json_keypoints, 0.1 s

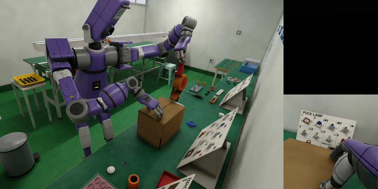R 388 214 1012, -5 43 -90, 96 26 7, 72, tips 17 4 124, 21 91 126, 4 92 125, -11 92 121. L 331 427 1274, 24 22 -95, -18 97 18, 16, tips 16 -26 125, 20 -57 125, 4 -56 124, -12 -49 119. Base. Camera 956 -329 1522, -70 54 -46, 57 82 8
{"right": {"points": [393.9, 162.6, 1120.2, 343.8, 202.0, 1008.6, 432.3, 225.6, 1015.0], "thumb": [16.6, 4.4, 124.2], "index": [21.0, 90.8, 125.7], "middle": [4.2, 91.7, 125.2], "ring": [-11.0, 92.3, 121.1]}, "left": {"points": [302.8, 401.3, 1387.4, 328.0, 444.6, 1276.9, 334.6, 410.0, 1270.6], "thumb": [16.3, -26.2, 124.5], "index": [20.5, -57.5, 125.0], "middle": [4.2, -56.5, 124.4], "ring": [-11.7, -49.0, 119.4]}, "base": [0.0, 0.0, 0.000]}

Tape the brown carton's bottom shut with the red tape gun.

{"right": {"points": [395.0, 162.8, 1113.4, 342.8, 201.6, 1002.4, 432.3, 225.5, 1007.5], "thumb": [15.4, 3.1, 124.1], "index": [21.0, 91.0, 125.7], "middle": [4.2, 91.5, 125.2], "ring": [-12.0, 92.0, 121.3]}, "left": {"points": [288.6, 460.7, 1378.5, 317.8, 486.1, 1264.4, 321.6, 465.6, 1262.7], "thumb": [14.2, -59.1, 111.6], "index": [19.8, -43.5, 119.9], "middle": [5.0, -44.1, 118.4]}, "base": [-0.1, 0.1, 0.000]}
